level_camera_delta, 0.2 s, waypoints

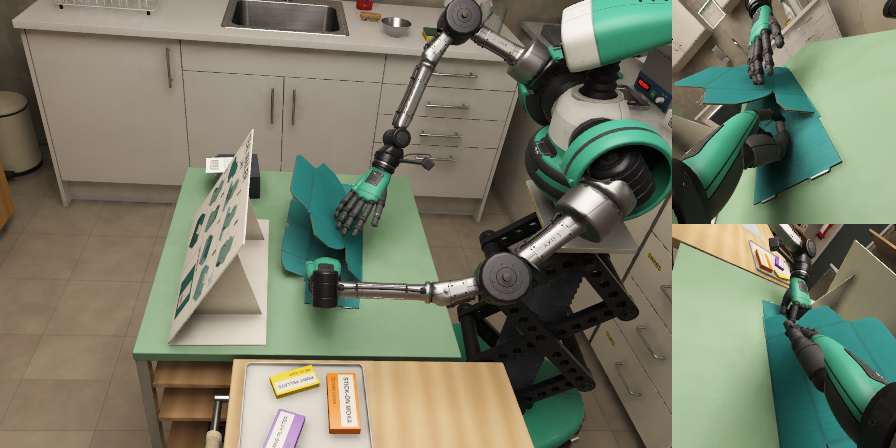R 158 827 1112, -3 100 -8, -55 -8 -83, 29, tips 55 104 74, 27 142 99, 4 153 102, -18 144 98, -40 123 85. L 62 891 929, 0 96 30, -2 29 -96, 0, tips 33 -78 95, 29 -110 121, 5 -40 64, -10 -38 58, -22 -38 55. Base. Camera 1683, 5 60 80, 100 -9 0

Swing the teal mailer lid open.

R507496501499500500501t500500500i499502497m500500500r499502499l500500499 L501510497496501500500t500499500i500517504m500500500r500500500l500500500 B500500500
